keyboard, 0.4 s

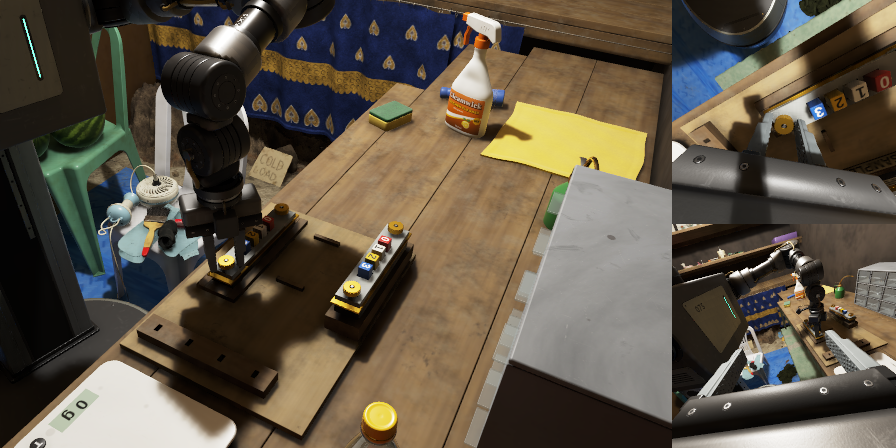R -499 323 443, 61 20 77, 78 2 -63, 110. L -145 594 661, 0 100 0, 93 0 36, 31. Camera 655, 3 61 79, 100 -5 0

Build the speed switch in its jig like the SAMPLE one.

L> a1 f1 w1 e33 x31
